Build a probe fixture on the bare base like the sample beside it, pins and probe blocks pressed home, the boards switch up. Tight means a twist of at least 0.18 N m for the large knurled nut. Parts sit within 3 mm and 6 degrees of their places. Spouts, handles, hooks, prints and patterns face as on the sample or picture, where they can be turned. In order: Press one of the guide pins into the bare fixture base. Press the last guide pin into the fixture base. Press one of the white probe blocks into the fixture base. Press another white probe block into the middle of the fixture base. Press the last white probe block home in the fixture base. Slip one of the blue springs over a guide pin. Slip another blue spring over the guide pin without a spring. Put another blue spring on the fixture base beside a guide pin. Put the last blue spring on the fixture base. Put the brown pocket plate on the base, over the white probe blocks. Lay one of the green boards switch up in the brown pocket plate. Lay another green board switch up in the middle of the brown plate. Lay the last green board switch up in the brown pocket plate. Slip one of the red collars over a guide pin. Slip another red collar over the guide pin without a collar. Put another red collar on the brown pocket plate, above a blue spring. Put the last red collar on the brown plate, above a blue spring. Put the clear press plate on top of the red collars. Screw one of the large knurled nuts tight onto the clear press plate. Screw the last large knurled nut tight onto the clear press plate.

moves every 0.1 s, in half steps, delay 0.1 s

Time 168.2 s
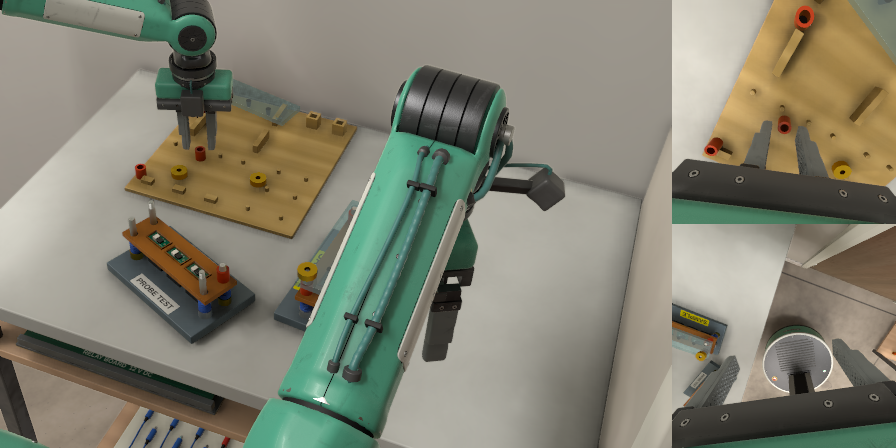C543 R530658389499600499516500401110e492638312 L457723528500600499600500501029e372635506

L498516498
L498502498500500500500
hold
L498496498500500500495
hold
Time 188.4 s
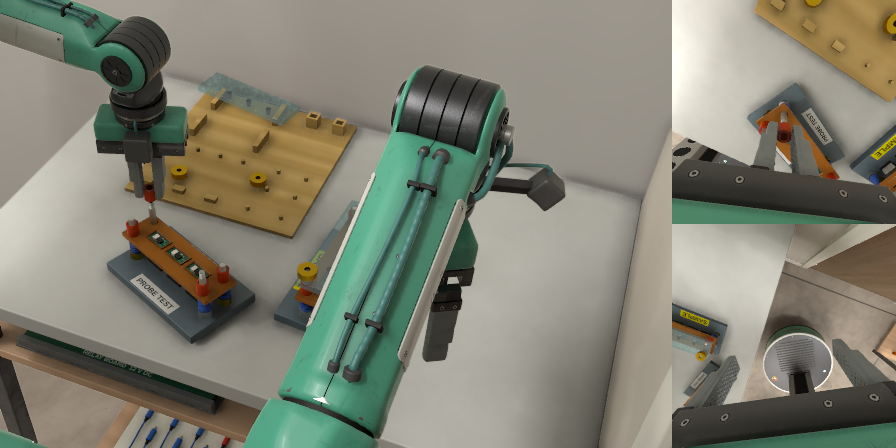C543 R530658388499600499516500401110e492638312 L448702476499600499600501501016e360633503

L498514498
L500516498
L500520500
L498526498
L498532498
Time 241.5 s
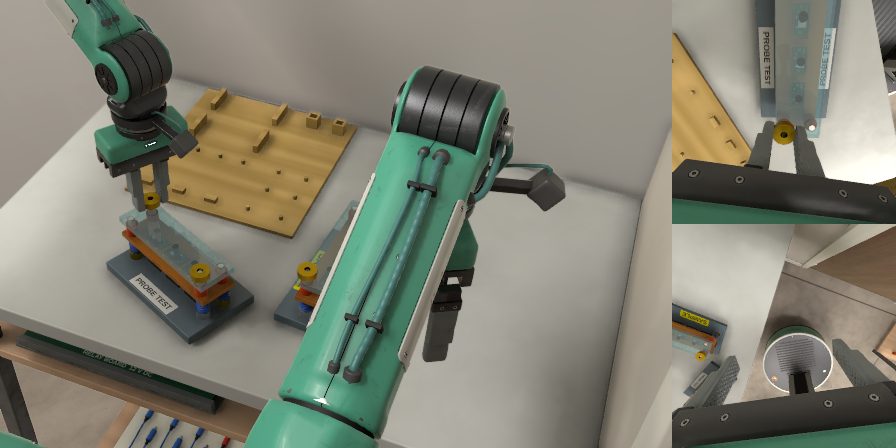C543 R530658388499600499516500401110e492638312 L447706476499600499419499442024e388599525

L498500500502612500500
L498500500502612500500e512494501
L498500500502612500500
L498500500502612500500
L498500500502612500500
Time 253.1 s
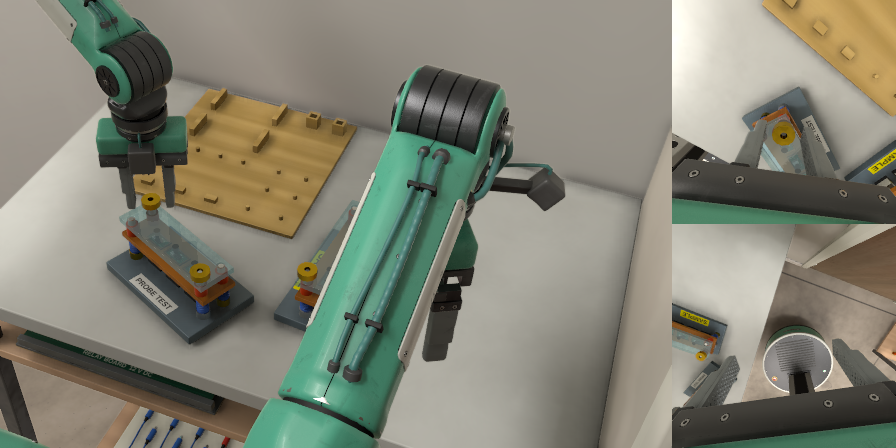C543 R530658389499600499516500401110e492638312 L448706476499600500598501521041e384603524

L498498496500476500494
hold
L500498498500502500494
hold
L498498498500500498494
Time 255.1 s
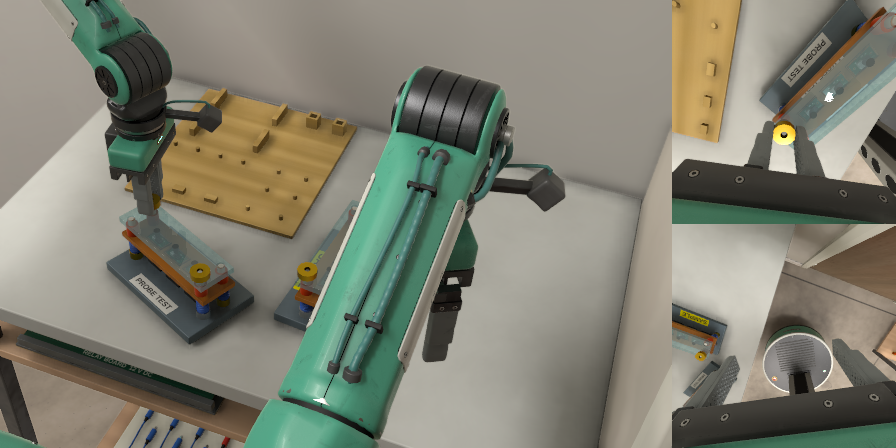C543 R530658388499600499516500401110e492638312 L447707476500600500468500405024e387600525

L498500500502612500500
L498500500502612500500
L498500500502612500500
L498500500502612500500
L498500500502610500500
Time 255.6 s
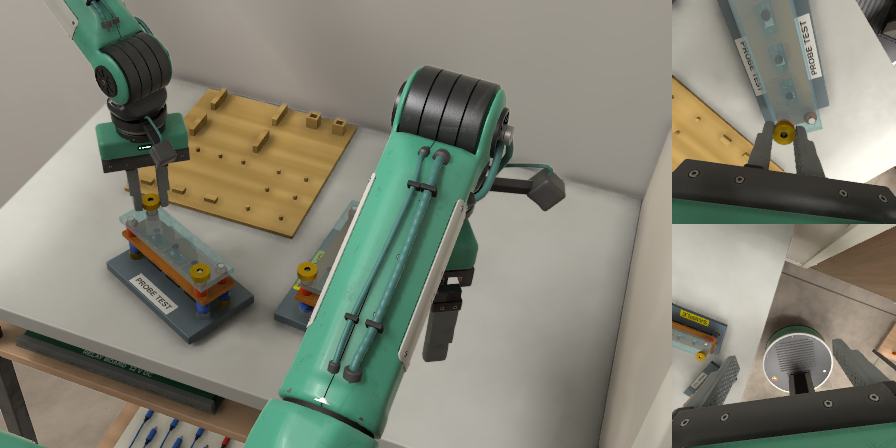C543 R530658388499600499516500401110e492638312 L448707476500600500402500479024e388599525

L498500500502612500500e512496501
L498500500502610500500
L498500500502612500500
L498500500502612500500
L498500500502612500500
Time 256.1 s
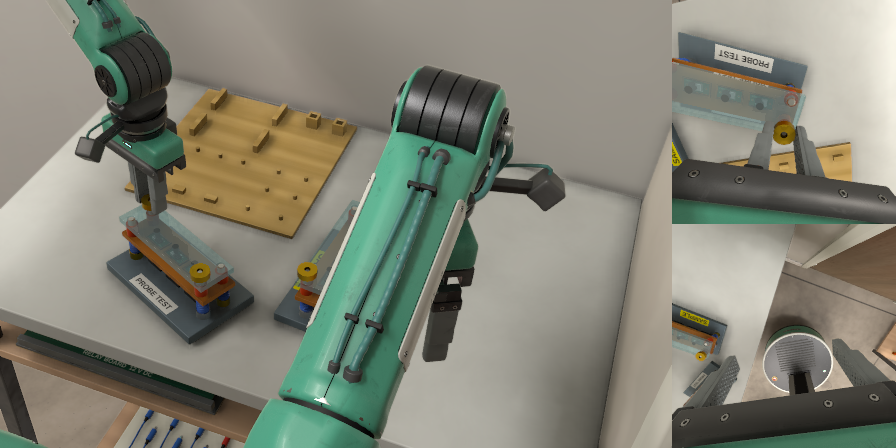C543 R530658388499600499516500401110e492638312 L448707476500600500433500574024e390598526

L498500500502612500500
L498500500502612498500
L498500500502604498500
L498500500502564500500
L498500500502524500500
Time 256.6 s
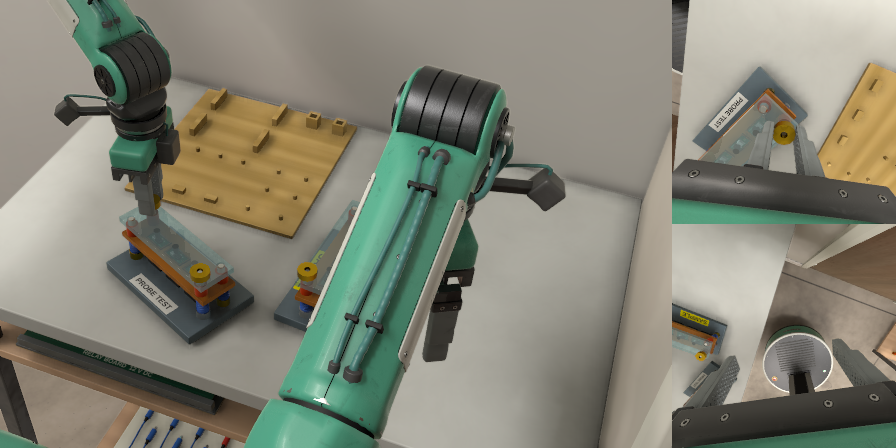C543 R530658388499600499516500401110e492638312 L448707476500600499517501598024e391597526

hold
hold
L498500500502498500517
hold
hold
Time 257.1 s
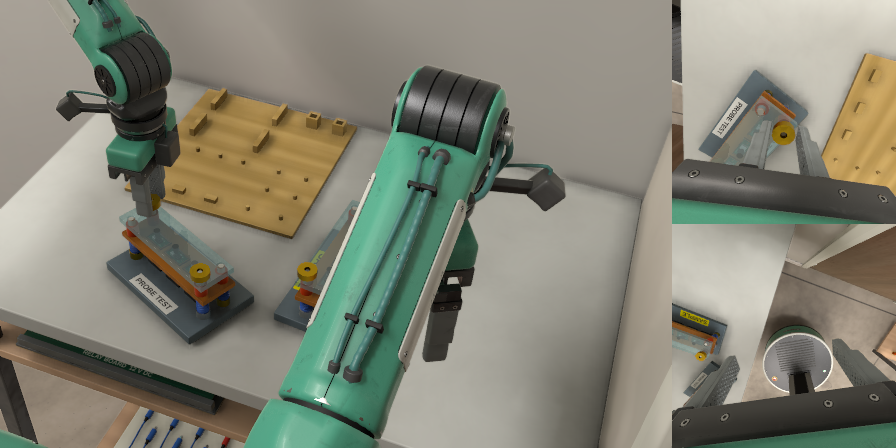C543 R530658388499600499516500401110e492638312 L448707476500600499528501596040e391597526

hold
L500496498500492500500
L500496498500454500500
L498496498500412498500
L498498498500392498500
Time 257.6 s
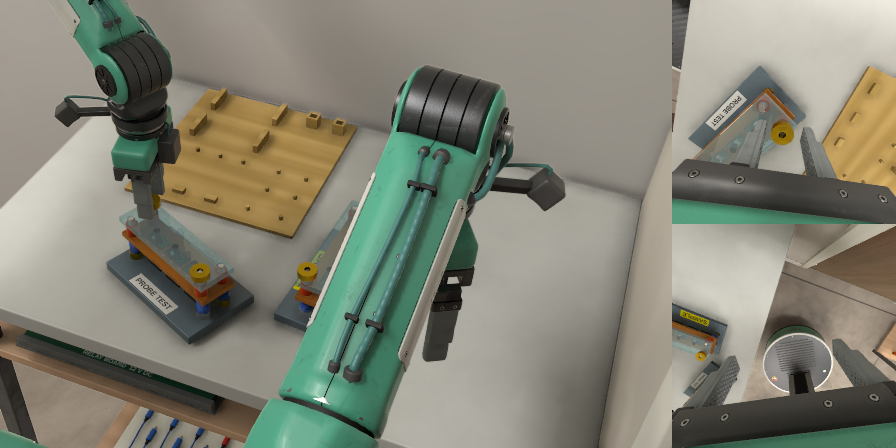C543 R530658388499600499516500401110e492638312 L448707477500600500505500600041e391597526

L498498498500388500500
L498498498500390500500
L498498498500388500500
L498498498500388500500
L498498498500388500500
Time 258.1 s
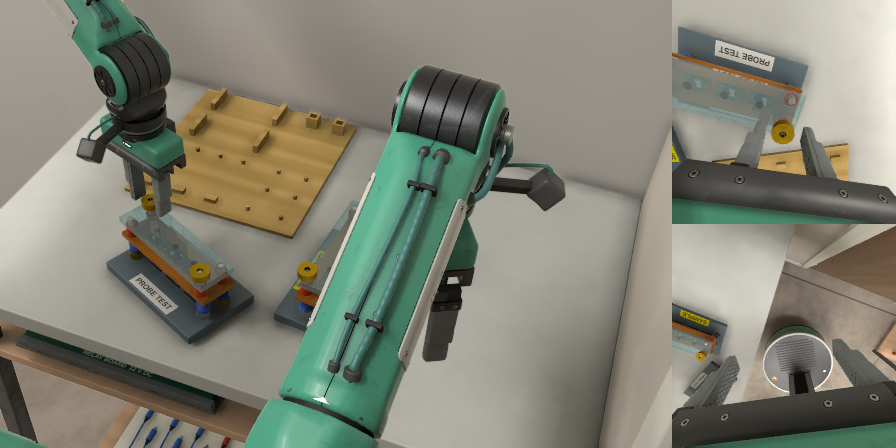C543 R530658389499600499516500401110e492638312 L447707477500600500423500564041e389598526

L498498498500388500500
L498498498500390498500e504500500
L498498496500390498500
L498498498500388500500
L498498498500388500500
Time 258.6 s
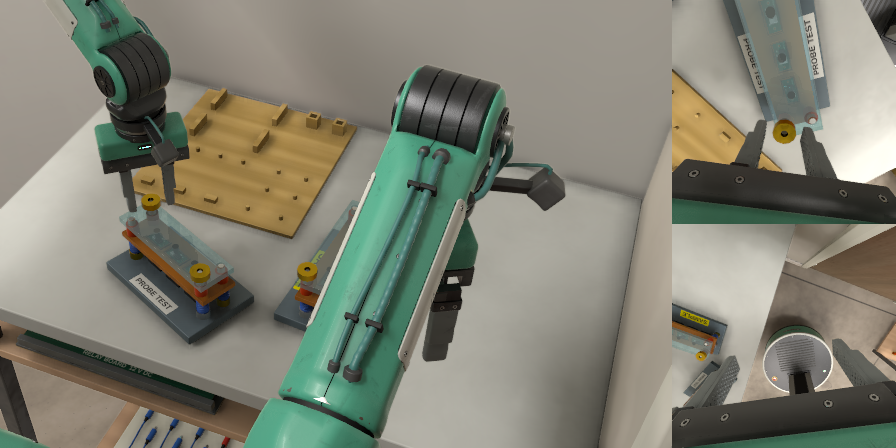C543 R530658389499600499516500401110e492638312 L447707476500600501410500457041e389598526

L498498498500388500500
L498498496500388500500
L498498496500388498500
L498498496500388498500
L500498496498388498500
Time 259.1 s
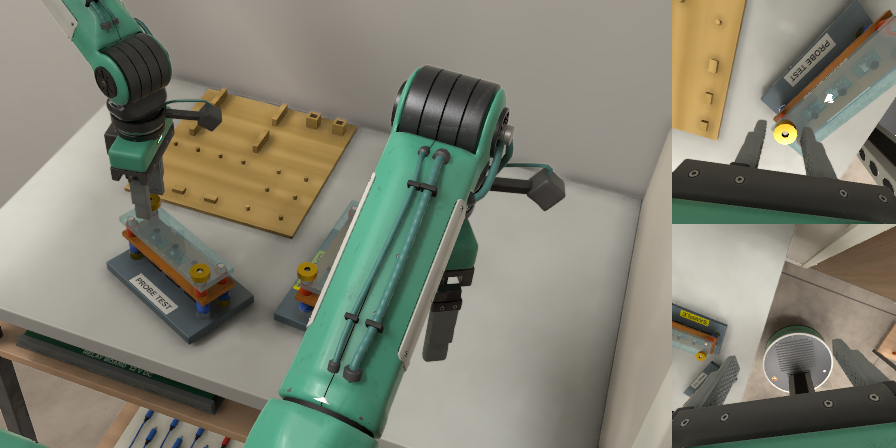C543 R530658389499600499516500401110e492638312 L447707476500600501492500400041e387600525

L500498498498388500500
L498498498500390500500
L498498498500390500500
L498498496500388498500
L500498498500388498500
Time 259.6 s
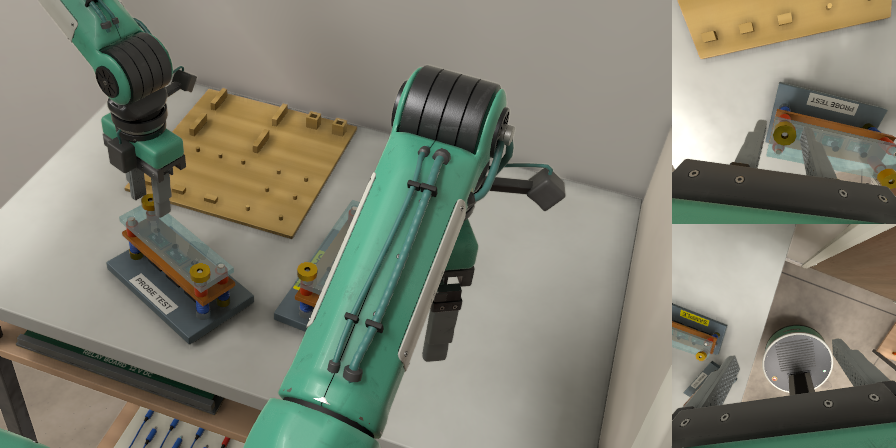C543 R530658389499600499516500401110e492638312 L447707476499600500582500442041e385602525

L500498498500388500500
L500498498500390500500
L498498498500398498497
L498498498500434498500
L498498498500476500497
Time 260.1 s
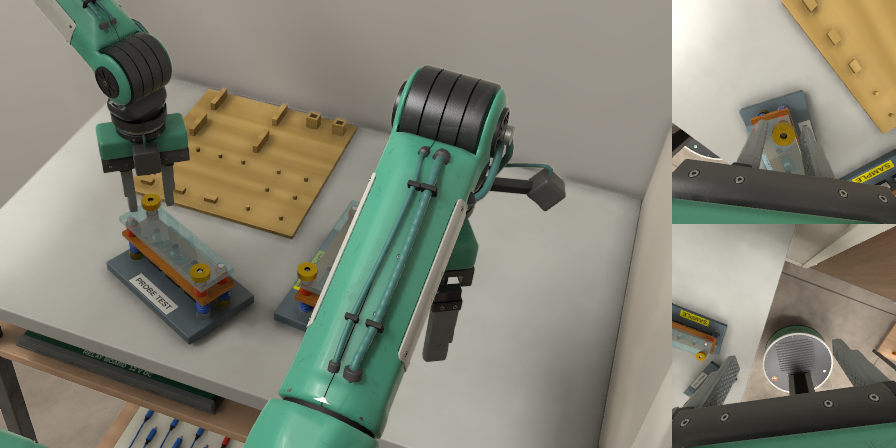C543 R530658389499600499516500401110e492638312 L448707476500600500596500529038e383604524

hold
L500498498500500500497
hold
L498498498500500500497
hold
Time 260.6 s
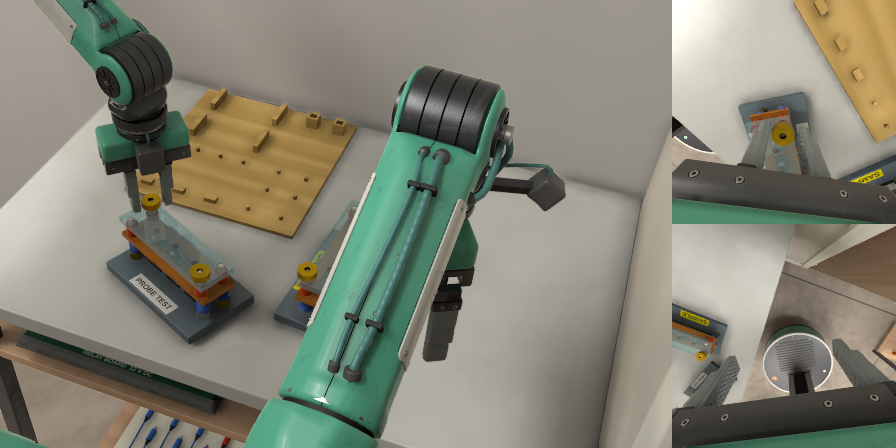C543 R530658389499600499516500401110e492638312 L448707476500600499592500539029e383604524

L498498496500500500497
hold
L500498498500500500497
hold
L500498498502508498500
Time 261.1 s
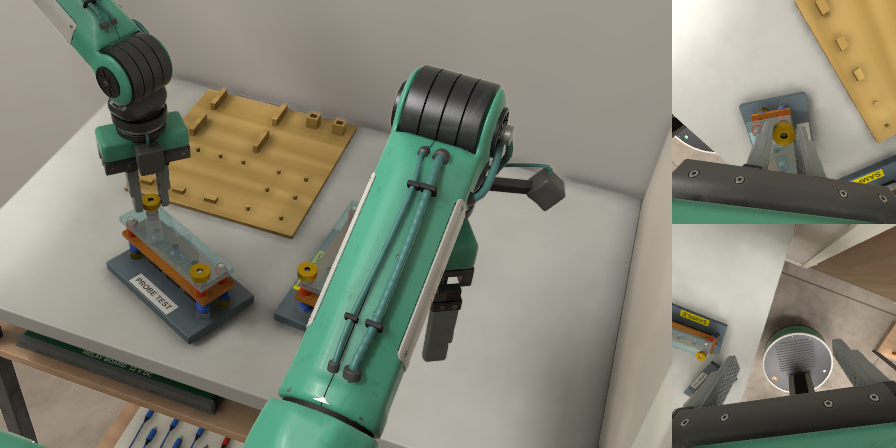C543 R530658388499600499516500401110e492638312 L447707476500600499592501540025e383604524

L498498498502546498500
L498498498500588500500
L498498498500608502500e514490505
L498498498502610500500
L498498498502610500500
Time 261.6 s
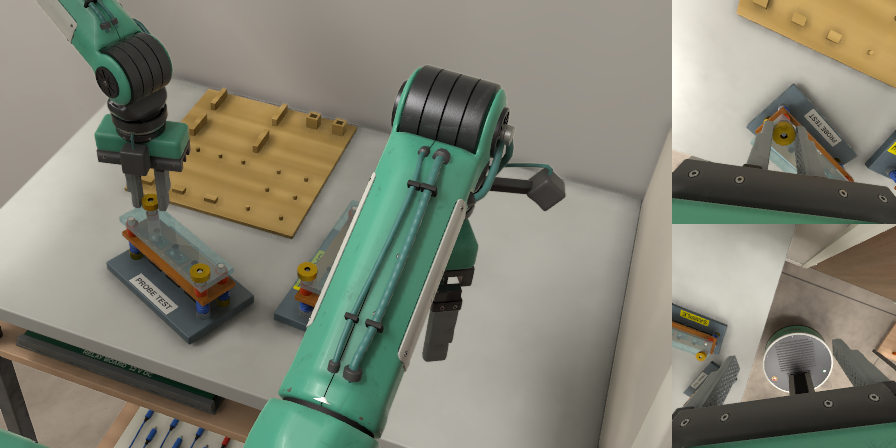C543 R530658389499600499516500401110e492638312 L448707476500600499597500477025e384603524

L498498498500610502500
L496498498500610502500
L496498500502610500500
L496498500502612500500
L496498500502612502500
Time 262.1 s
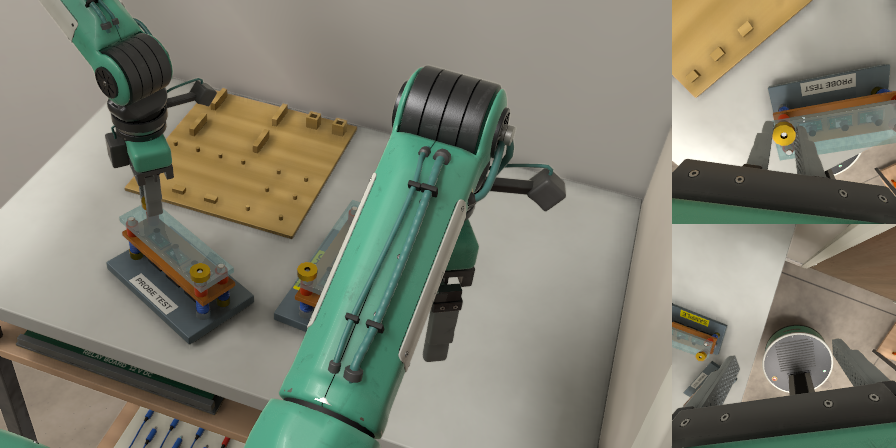C543 R530658388499600499516500401110e492638312 L448707476500600500541500409025e386601525

L496498500502610502500
L496498500502610502500
L496500500502612500500
L496500500502610500500
L496500502502610502500
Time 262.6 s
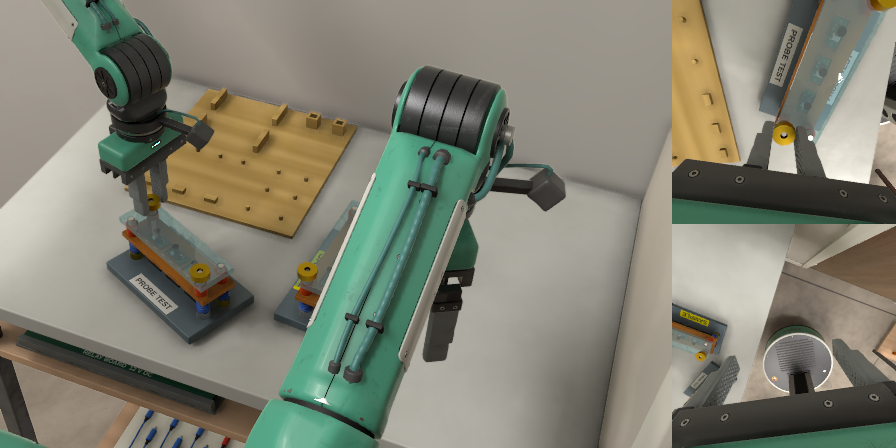C543 R530658388499600499516500401110e492638312 L448707476500600500434500425025e388600525

L496500502502612502500
L498500502502612500500
L498498500502610500497
L498498500502610500500
L498498500502610500500
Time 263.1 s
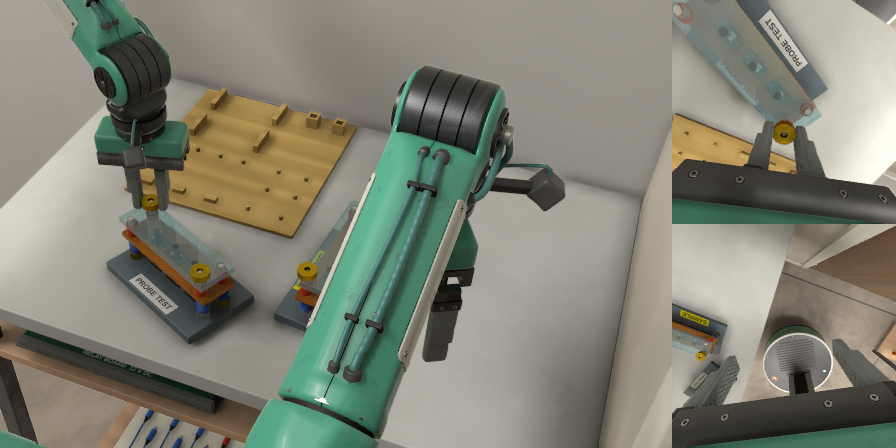C543 R530658388499600499516500401110e492638312 L448707476500600500400500507024e389599526

L498498500502612502500
L498498500502602500500
L496498500502564500500
L496498500502524500500
hold
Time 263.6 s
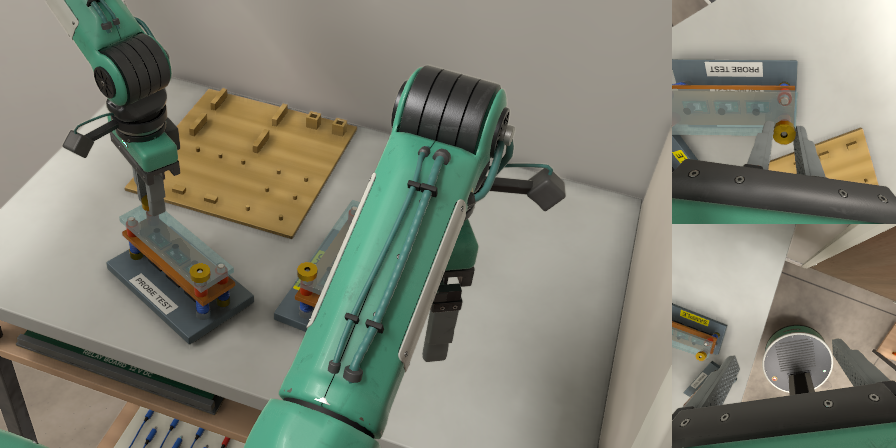C543 R530658388499600499516500401110e492638312 L448707476501600500442500582024e390598526

hold
L496502500502500500490
L498506500502508500490
L498506500502548502490
L498506500502582502500
L498506500502564500500
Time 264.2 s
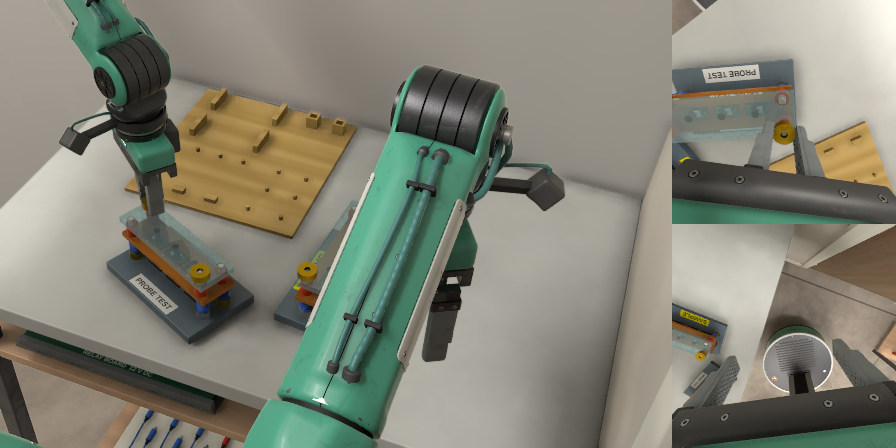C543 R529658388499600499516500401110e492638312 L448707476501600500450500587024e390598526

L498506500500526500500
hold
hold
L498506500502548500500
L498506500502588500500e512498501
